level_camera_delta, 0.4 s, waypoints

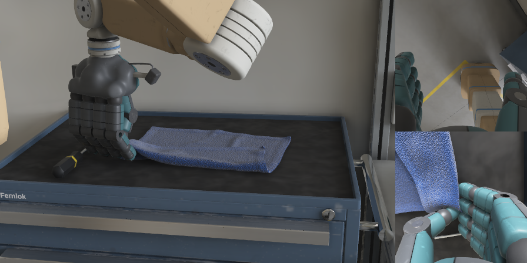R -177 370 1034, 1 100 1, -46 1 -89, 0, tips 0 -16 180, 43 6 183, 14 6 183, -14 5 183, -43 5 183. L -932 309 862, 0 100 0, 82 0 57, 156, tips 0 97 180, 43 -93 183, 14 -93 183, -14 -93 183, -43 -93 183. Camera 407, -1 32 95, 100 3 0

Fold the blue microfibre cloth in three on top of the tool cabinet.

R497494505500500500532t500480500i500519500m500519500r500519500l500519500 L500500500
